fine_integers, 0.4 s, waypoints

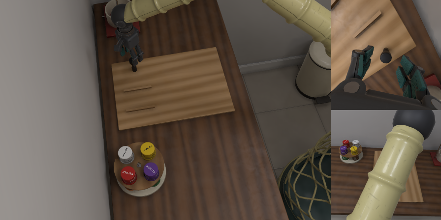R 761 -754 114, -1 0 -100, 37 -93 0, 66. Base. Camera 974 216 1341, -16 -47 -87, -91 41 -5
76126,-75438,11446,-30861,-5859,117,6620,0,0,0

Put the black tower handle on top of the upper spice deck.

76084,-75574,8300,-30858,-5855,115,5020,1,3,4
